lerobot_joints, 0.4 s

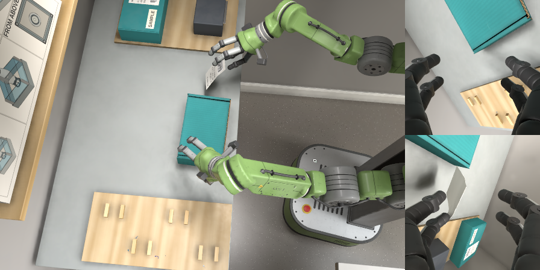R joints -1 -16 80 53 47 -85 -9, 663 -97 192, 68 38 -63, 49 41 77, 72, tips 19 -44 147, 18 44 147, -18 44 147, -18 -44 147. L joints 15 7 71 44 63 -118 2, 657 246 195, 47 -28 -83, -71 43 -55, 90, tips 18 53 146, 18 -53 147, -18 -53 147, -18 53 146. Torso joints 741. Base. Camera 557 551 1287, 9 -33 -94, -97 -25 0
{"right_j1.pos": -0.8, "right_j2.pos": -15.6, "right_j3.pos": 79.8, "right_j4.pos": 53.2, "right_j5.pos": 47.2, "right_j6.pos": -84.7, "right_j7.pos": -8.9, "right_grip.pos": 57, "right_thumb_x.pos": 18.5, "right_thumb_y.pos": -44.1, "right_thumb_z.pos": 146.7, "right_index_x.pos": 18.4, "right_index_y.pos": 43.5, "right_index_z.pos": 146.6, "right_middle_x.pos": -18.4, "right_middle_y.pos": 43.8, "right_middle_z.pos": 146.7, "right_ring_x.pos": -18.4, "right_ring_y.pos": -44.1, "right_ring_z.pos": 146.7, "left_j1.pos": 14.7, "left_j2.pos": 6.8, "left_j3.pos": 70.5, "left_j4.pos": 44.0, "left_j5.pos": 63.3, "left_j6.pos": -118.1, "left_j7.pos": 1.5, "left_grip.pos": 72, "left_thumb_x.pos": 18.4, "left_thumb_y.pos": 53.2, "left_thumb_z.pos": 146.4, "left_index_x.pos": 18.4, "left_index_y.pos": -53.1, "left_index_z.pos": 146.9, "left_middle_x.pos": -18.4, "left_middle_y.pos": -52.6, "left_middle_z.pos": 146.7, "left_ring_x.pos": -18.4, "left_ring_y.pos": 53.1, "left_ring_z.pos": 146.4, "t1.pos": 741.2, "forward.pos": 0.0, "left.pos": 0.0, "turn_left.pos": 0.0}

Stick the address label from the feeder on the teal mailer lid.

{"right_j1.pos": -13.1, "right_j2.pos": -26.9, "right_j3.pos": 76.8, "right_j4.pos": 67.6, "right_j5.pos": 20.9, "right_j6.pos": -63.6, "right_j7.pos": -1.6, "right_grip.pos": 57, "right_thumb_x.pos": 18.5, "right_thumb_y.pos": -43.3, "right_thumb_z.pos": 146.9, "right_index_x.pos": 18.4, "right_index_y.pos": 43.4, "right_index_z.pos": 146.7, "right_middle_x.pos": -18.4, "right_middle_y.pos": 43.5, "right_middle_z.pos": 146.8, "right_ring_x.pos": -18.4, "right_ring_y.pos": -43.9, "right_ring_z.pos": 146.8, "left_j1.pos": 14.7, "left_j2.pos": 7.0, "left_j3.pos": 70.4, "left_j4.pos": 43.9, "left_j5.pos": 63.2, "left_j6.pos": -118.0, "left_j7.pos": 1.5, "left_grip.pos": 72, "left_thumb_x.pos": 18.4, "left_thumb_y.pos": 53.7, "left_thumb_z.pos": 147.0, "left_index_x.pos": 18.4, "left_index_y.pos": -53.4, "left_index_z.pos": 146.9, "left_middle_x.pos": -18.4, "left_middle_y.pos": -53.5, "left_middle_z.pos": 146.5, "left_ring_x.pos": -18.4, "left_ring_y.pos": 53.2, "left_ring_z.pos": 146.5, "t1.pos": 741.2, "forward.pos": 0.1, "left.pos": 0.1, "turn_left.pos": 0.0}
